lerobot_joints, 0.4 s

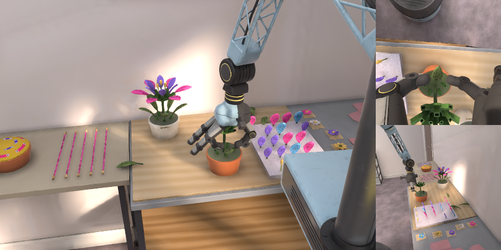R joints -20 46 5 114 0 20 -70, 596 262 152, -1 7 -100, -7 100 7, 34, tips 0 -30 158, 30 124 157, 0 28 160, -30 125 157. Torso joints 664. Camera -433 467 864, 86 -6 -51, -9 -100 -3
{"j1.pos": -20.2, "j2.pos": 45.6, "j3.pos": 5.2, "j4.pos": 113.8, "j5.pos": -0.2, "j6.pos": 19.5, "j7.pos": -70.1, "grip.pos": 22, "thumb_x.pos": 0.0, "thumb_y.pos": -29.9, "thumb_z.pos": 157.5, "index_x.pos": 30.3, "index_y.pos": 124.4, "index_z.pos": 157.0, "middle_x.pos": 0.0, "middle_y.pos": 27.6, "middle_z.pos": 160.2, "ring_x.pos": -30.3, "ring_y.pos": 124.7, "ring_z.pos": 156.8, "t1.pos": 664.0}

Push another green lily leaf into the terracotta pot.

{"j1.pos": -20.5, "j2.pos": 45.1, "j3.pos": 5.0, "j4.pos": 113.6, "j5.pos": 0.2, "j6.pos": 20.8, "j7.pos": -69.3, "grip.pos": 22, "thumb_x.pos": 0.0, "thumb_y.pos": -28.3, "thumb_z.pos": 157.5, "index_x.pos": 30.3, "index_y.pos": 123.7, "index_z.pos": 157.5, "middle_x.pos": 0.0, "middle_y.pos": 25.7, "middle_z.pos": 160.2, "ring_x.pos": -30.3, "ring_y.pos": 125.1, "ring_z.pos": 156.4, "t1.pos": 664.1}
